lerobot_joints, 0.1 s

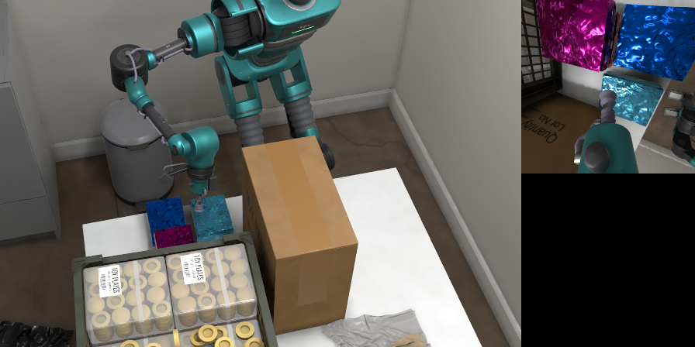R joints 141 86 -119 97 -106 68 96, 435 -454 97, 31 -22 -92, -94 -19 -27, 40. Torso joints 372. Camera 1526 -835 1558, -58 30 -76, 44 90 1
{"j1.pos": 140.6, "j2.pos": 85.6, "j3.pos": -119.2, "j4.pos": 96.5, "j5.pos": -106.4, "j6.pos": 67.8, "j7.pos": 95.9, "grip.pos": 100, "t1.pos": 372.4}

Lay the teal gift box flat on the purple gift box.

{"j1.pos": 138.6, "j2.pos": 88.5, "j3.pos": -119.4, "j4.pos": 107.1, "j5.pos": -114.2, "j6.pos": 66.1, "j7.pos": 105.7, "grip.pos": 100, "t1.pos": 372.4}
